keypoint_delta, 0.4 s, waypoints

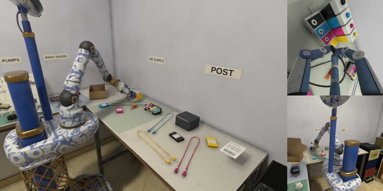R -136 506 1389, 64 68 37, 74 -43 -51, 10, tips 0 -21 147, 9 4 144, -8 4 143. Base. Camera 602, 0 36 93, 100 0 0

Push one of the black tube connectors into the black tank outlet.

R485497519502498498487498526i488500494m513498493 B500500500
